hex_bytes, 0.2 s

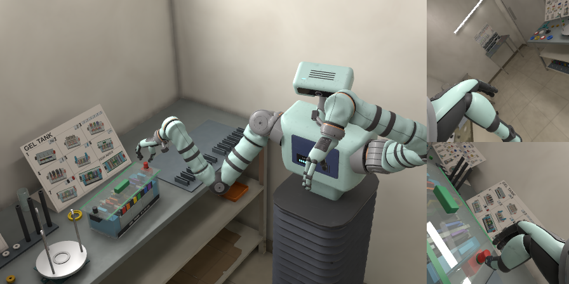R -327 1176 1737, -20 98 6, -94 -21 28, 24, tips 13 21 104, 17 58 105, 3 58 105. L 238 852 1143, 0 100 0, 62 0 78, 81, tips 13 10 103, 18 -89 104, 3 -90 105. Base. Camera 2203, -2 54 84, 100 4 0

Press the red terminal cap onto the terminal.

7FC80D7B1800800800B27800800800800800800800800800800800800800800800000800800800800800800800800800800800800
